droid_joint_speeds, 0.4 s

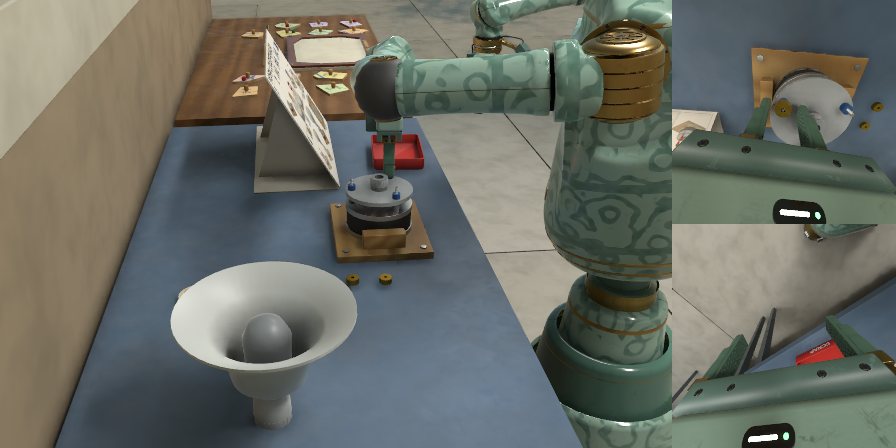R joints 39 91 -44 121 112 -93 59, 353 -433 136, 0 0 -100, 0 100 0, 110. L joints 91 9 -96 88 114 -99 127, 458 -15 124, -1 -1 -100, -29 96 0, 37. Torso joints 312. Base. Camera 86 1215 688, 32 -82 -47, -93 -36 -1

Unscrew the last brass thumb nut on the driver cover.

[0.00, 0.00, 0.00, 0.00, 0.01, 0.00, 0.00, 0.00, -0.22, 0.01, 0.28, 0.02, -0.08, -0.35, -2.10, 0.66, -0.002, 0.000, 0.000, 0.000]
